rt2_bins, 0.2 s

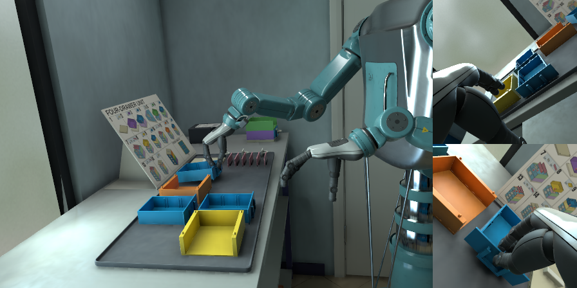R 606 -91 854, 0 0 -100, 99 -16 0, 0, tips 15 42 124, 20 54 125, 4 53 126. L 388 243 883, 42 0 -91, -91 0 -42, 96, tips 15 12 123, 21 -106 124, 4 -106 125. Base. Camera 550 993 1184, 5 -97 -23, -100 -2 -9

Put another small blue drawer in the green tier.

0 128 128 146 128 128 128 255 128 128 128 128 128 128 128 128 128 128 128 128 128 128 128 0 128 128 128 128 128 128 128 128 128 128 128 128
